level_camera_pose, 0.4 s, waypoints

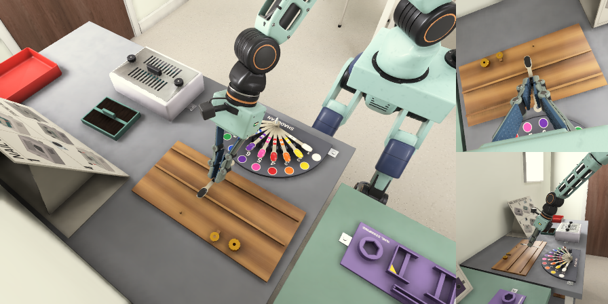R -41 599 363, -29 88 -37, -79 0 62, 8. Base. Camera 667, -2 82 57, 100 3 0
R490650341471588463421500562008 B500500500

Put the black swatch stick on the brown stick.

R499640356458588480456500590000
